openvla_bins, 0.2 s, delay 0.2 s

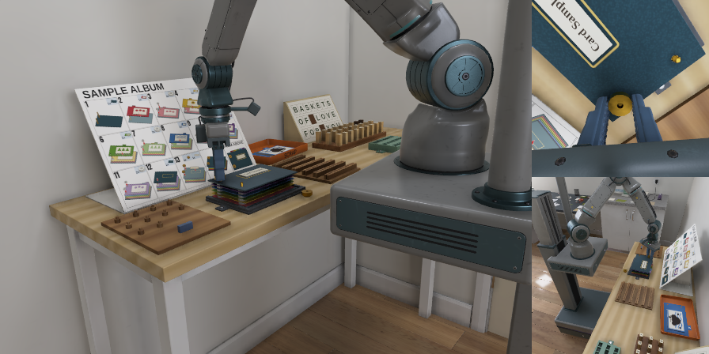R -106 -8 977, 3 96 29, 19 27 -94, 25. Base. Camera 338, -4 -96 -29

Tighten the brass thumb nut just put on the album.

128 128 128 130 137 131 0 128 128 128
